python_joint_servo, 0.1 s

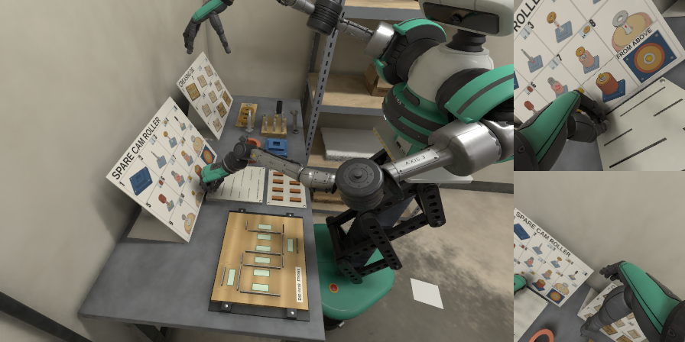R joints 106 24 -77 55 -107 82 -150, 656 -159 432, -3 1 -100, 100 0 -3, 96, tips 15 -12 123, 21 106 124, 4 106 125, -13 107 122, -28 104 102. L joints 61 13 -75 57 27 -50 52, 651 49 34, 10 2 -100, -99 8 -9, 0, tips 15 -41 124, 24 -54 125, 6 -53 125, -10 -40 64, -21 -39 58. Torso joints 364. Base. Camera 506 624 657, -1 -73 -68, -100 -1 3
right.servo_j([1.851, 0.420, -1.350, 0.957, -1.869, 1.432, -2.618])
right.gripper.move(0.096)
right.move_thumb(0.015, -0.012, 0.123)
right.move_index(0.021, 0.106, 0.124)
right.move_middle(0.004, 0.106, 0.125)
right.move_ring(-0.013, 0.107, 0.122)
right.move_little(-0.028, 0.104, 0.102)
left.servo_j([1.070, 0.235, -1.301, 0.993, 0.477, -0.879, 0.905])
left.gripper.move(0.000)
left.move_thumb(0.015, -0.041, 0.124)
left.move_index(0.024, -0.054, 0.125)
left.move_middle(0.006, -0.053, 0.125)
left.move_ring(-0.010, -0.040, 0.064)
left.move_little(-0.021, -0.039, 0.058)
torso.move(0.364)
base.move(0.000, 0.000, 0.000)

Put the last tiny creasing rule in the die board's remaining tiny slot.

right.servo_j([1.851, 0.419, -1.350, 0.955, -1.869, 1.431, -2.618])
left.servo_j([1.072, 0.236, -1.299, 0.994, 0.478, -0.882, 0.904])
left.move_thumb(0.017, -0.057, 0.117)
left.move_index(0.021, -0.046, 0.122)
left.move_middle(0.005, -0.043, 0.120)
left.move_ring(-0.010, -0.040, 0.061)
left.move_little(-0.021, -0.040, 0.056)
